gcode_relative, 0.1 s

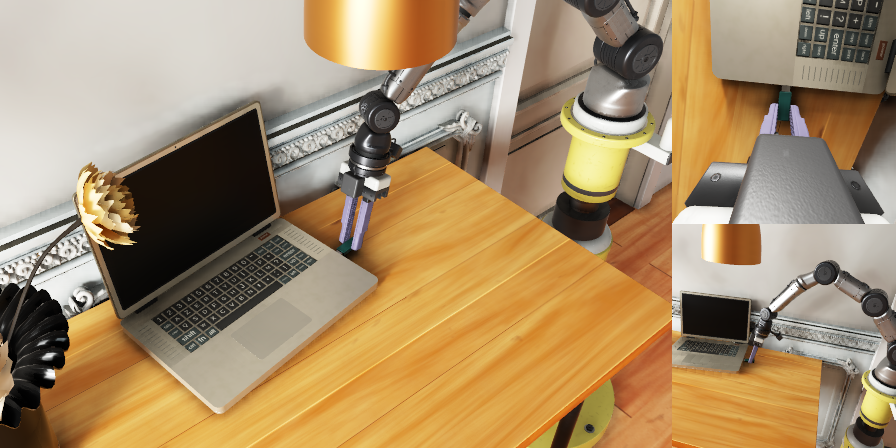R 554 -109 786, 26 4 -97, 17 -99 0, 17. Camera 1162 622 1628, -47 -60 -65, -79 62 0

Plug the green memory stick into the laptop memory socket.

G91 G1 X3.0 Y0.8 Z0.1 A0.0 B0.0 C0.0 S0.0
